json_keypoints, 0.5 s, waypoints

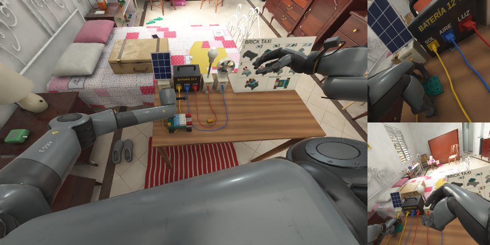R 467 -394 319, 25 77 -59, 95 -32 -1, 24, tips 17 27 123, 25 67 125, 6 67 124, -13 40 67. L 615 -42 3, -1 0 -100, -100 -6 1, 25, tips 17 -17 108, 26 -74 109, 6 -44 70, -13 -40 62. Camera 115 -15 633, 49 -11 -86, -22 -97 0
{"right": {"points": [437.1, -485.7, 389.5, 446.3, -386.5, 319.1, 488.1, -400.6, 318.5], "thumb": [16.9, 26.7, 123.2], "index": [25.3, 66.9, 124.7], "middle": [5.6, 67.5, 124.2], "ring": [-13.1, 40.2, 66.5]}, "left": {"points": [616.0, -41.2, 123.0, 592.6, -43.1, 3.2, 637.7, -40.4, 2.9], "thumb": [16.9, -17.4, 108.0], "index": [26.5, -74.2, 109.0], "middle": [5.6, -43.8, 69.8], "ring": [-13.2, -40.5, 61.9]}}

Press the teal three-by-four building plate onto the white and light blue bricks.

{"right": {"points": [437.2, -485.9, 389.5, 446.3, -386.7, 319.1, 488.3, -400.8, 318.5], "thumb": [17.0, 26.9, 123.2], "index": [25.0, 66.9, 124.7], "middle": [5.6, 68.1, 124.2], "ring": [-13.2, 40.2, 66.6]}, "left": {"points": [613.8, -38.3, 168.7, 596.7, -42.8, 49.0, 626.6, -42.8, 48.5], "thumb": [17.9, -26.4, 106.0], "index": [25.5, -65.2, 106.0], "middle": [5.6, -43.9, 64.5], "ring": [-13.3, -41.5, 57.7]}}
